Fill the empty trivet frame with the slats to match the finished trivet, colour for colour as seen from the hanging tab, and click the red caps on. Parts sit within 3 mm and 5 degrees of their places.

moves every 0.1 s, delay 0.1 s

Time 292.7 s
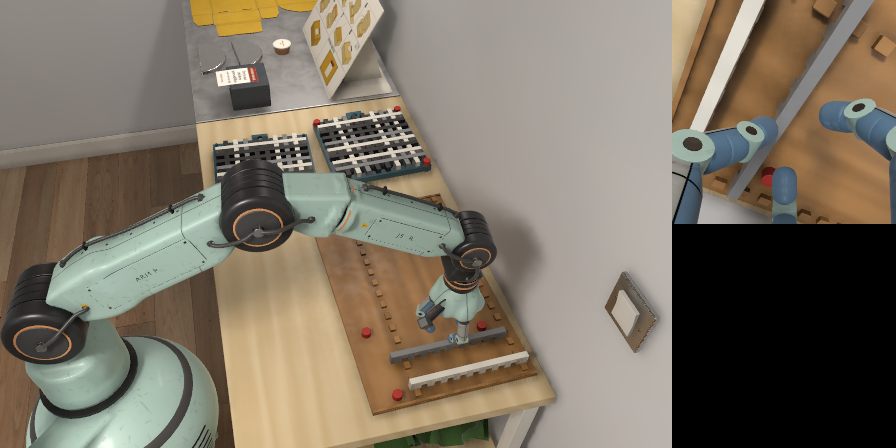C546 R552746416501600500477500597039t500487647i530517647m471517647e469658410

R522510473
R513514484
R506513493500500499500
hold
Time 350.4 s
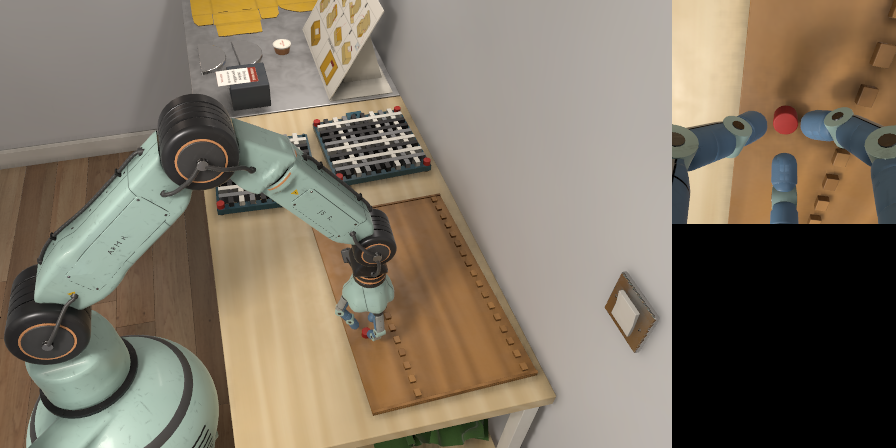C546 R511755431500600500600500491027t500479646i519511647m482511647e448632421

hold
hold
R501505500
R502510500
R501512500
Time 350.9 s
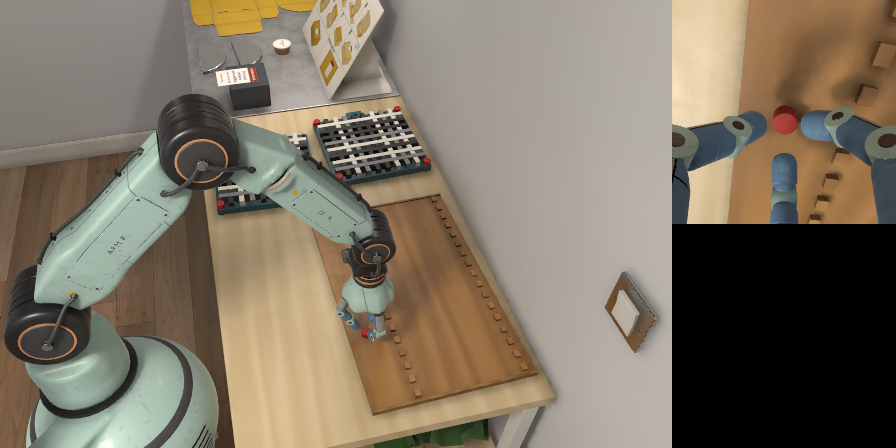C546 R511755431501600500600499491027t500479646i519511647m482511647e449632421

R500511500
R500508500
R500505500
R500503500
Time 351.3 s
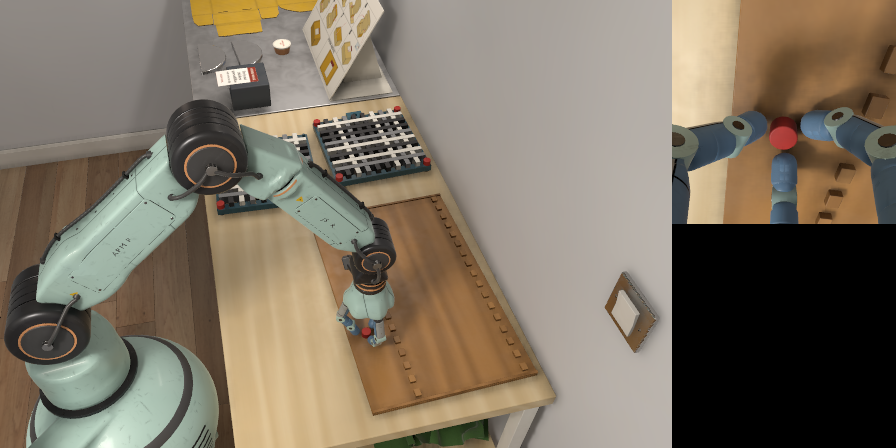C546 R511760431501600500600499491027t500479646i519511647m482511647e451635422

hold
hold
R500500500t500505500i496498500m504497500
R500499500
Rt500505500i495497500m504497500
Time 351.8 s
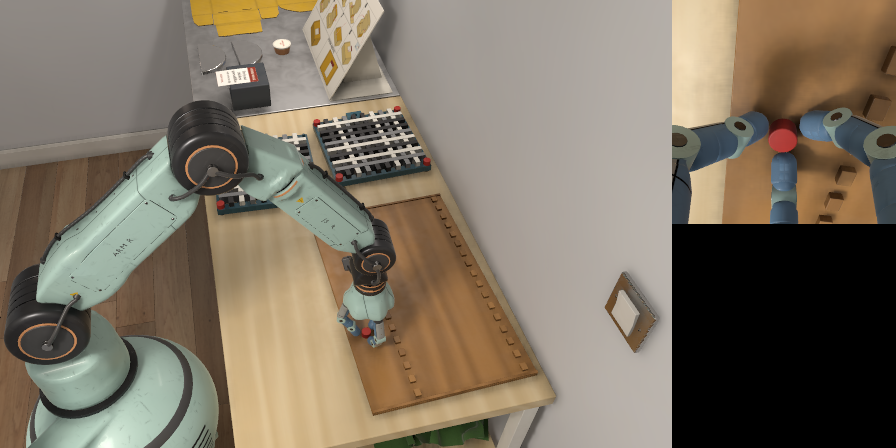C546 R511760431501600500600499491023t500481647i517510647m484509647e451635422

R500498500t500505500i495497500m505497500
R500490501t500505500i495497500m505498500
R499482504500499500500t500502499i496498498m504498498
R496477516500495500500t500507496i490494494m510495494
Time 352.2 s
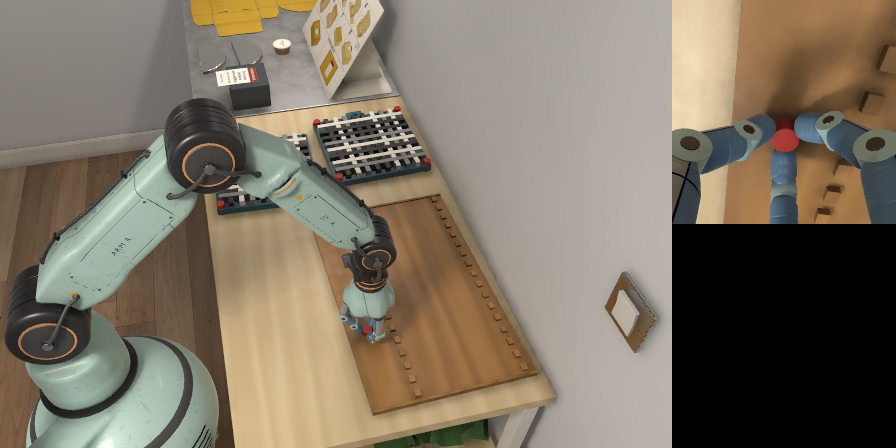C546 R511757432501600500600499491016t500485647i514508648m486508648e450634422

R492476531500490500500t500511493i484491489m515491490
R490481543500487500500t500513493i483490489m516491490
R488487550500485500500
R487492553500484500500t500510495i487492492m513493492
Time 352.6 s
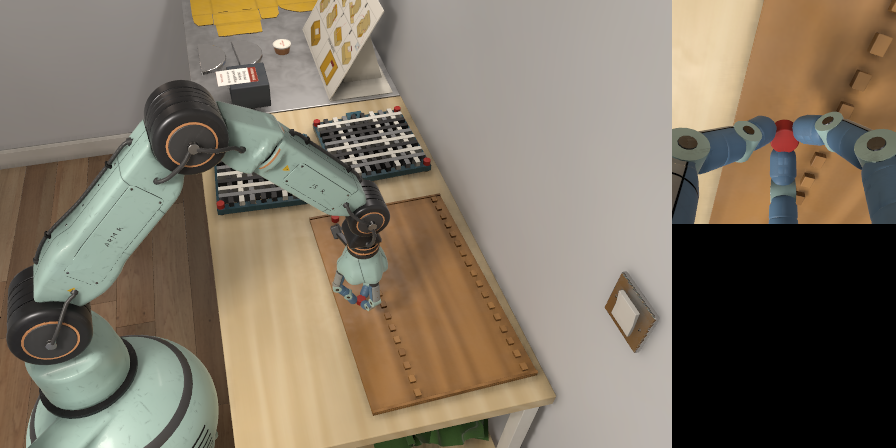C546 R508748446501600500600499506014t500485646i513508646m488507646e444630427

R487496554500483501500t500508496i489493494m510495494
R487500553500483501500i488493493m511494494
R487501554501483500500i489493494m510495495
R487500553501484500500t500509496i488493493m511494494
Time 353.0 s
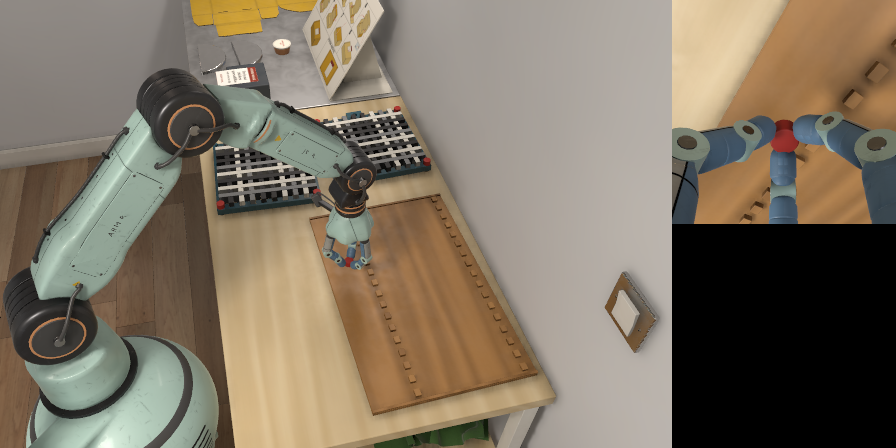C546 R503747470501600499595500531014t500485646i513508646m487507646e440632438

R487500553501484500500
R488500553500483500500
R488500553500483500500t500508496i489493494m511495495
R487500553501484500500
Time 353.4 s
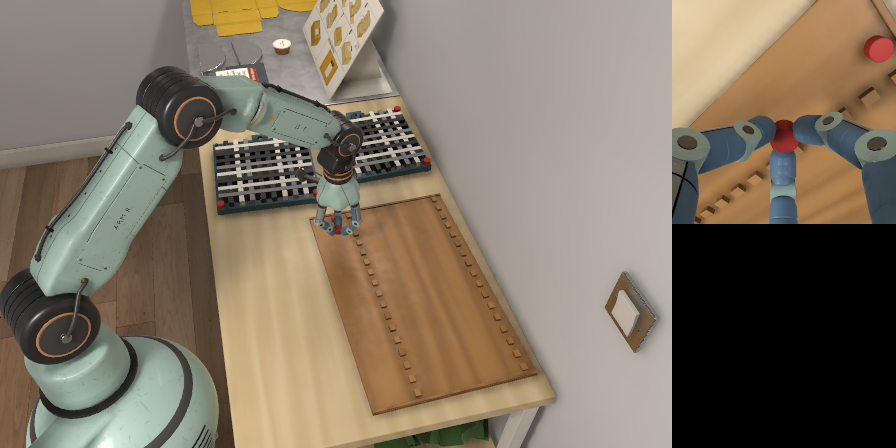C546 R498747494501600499584500554014t500485646i513508646m487507646e437638449

R487500552501484500500t500509496i488492493m512495494
R488501552501484500500m513494493
R488501551501485500500t500511495i486491492m514493492
R490500543501487500500t500512494i484490491m515491491
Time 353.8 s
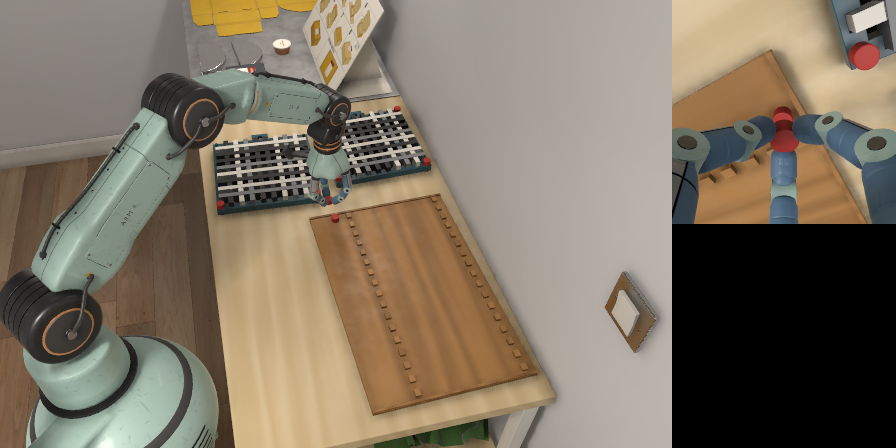C546 R492747517501600499569500573014t500485646i513507646m488507646e435647460

R492500534501489500500
R495500519500494500500i484490490m515492491
hold
R500500500501500500500
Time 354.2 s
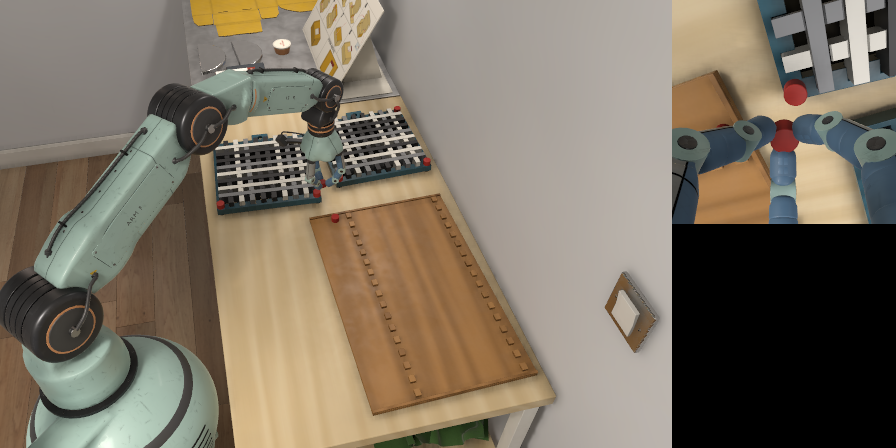C546 R489747529501600499559500581014t500485646i513507646m488506646e434657467

hold
hold
hold
B503497500
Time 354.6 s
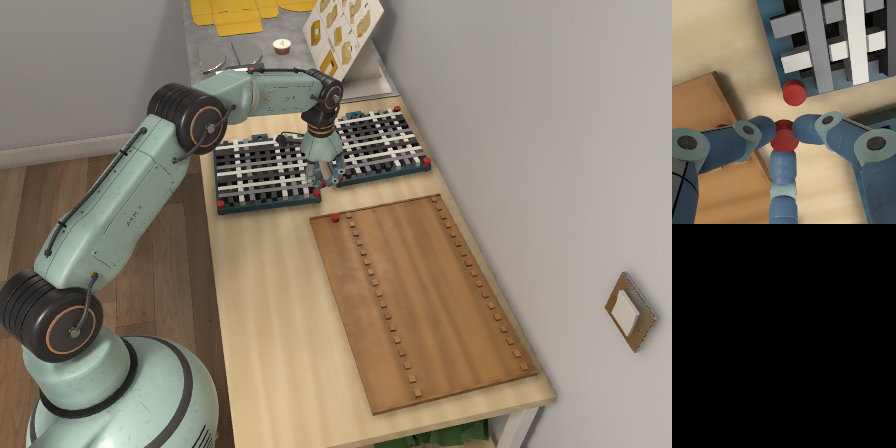C546 R490747529501600500559499581014t500485646i513507646m488506646e434656467

B509491500
B515485500
B520479500
B525474500
